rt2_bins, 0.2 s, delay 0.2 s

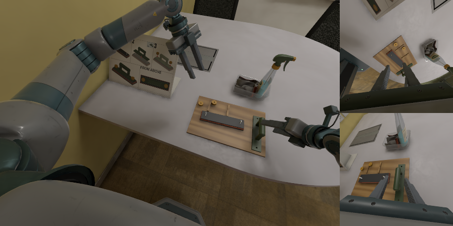R 602 -238 109, 57 34 -75, 2 -92 -40, 56. L 654 118 252, 0 -47 -88, 89 -40 21, 46. Base. Head 22 53. Camera 124 27 661, 56 22 -80, 37 -93 0

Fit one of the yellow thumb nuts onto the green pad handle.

0 128 128 128 128 128 128 143 136 117 94 155 133 161 164 128 128 128 128 128
